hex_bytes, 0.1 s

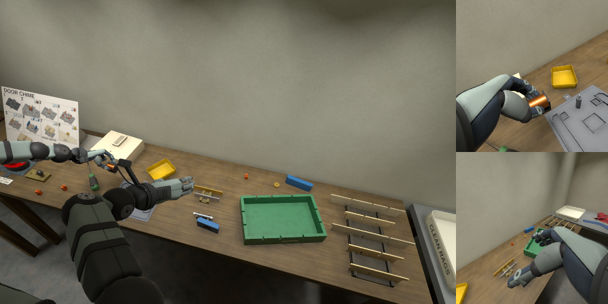R -133 568 416, -7 68 73, 100 0 10, 81, tips 13 -10 103, 18 89 104, 3 90 105, -11 90 102. L -477 822 676, 46 88 -12, -26 1 -96, 18, tips 11 -23 104, 20 -53 105, 5 -55 105, -9 -36 47. Base. Camera 972, 3 72 69, 100 -5 0

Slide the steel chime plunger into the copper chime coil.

7FE7FE7FB800800800000800800800800800800800800800800800800800800800800800800F628008008008008008008008008008008008007D287A800
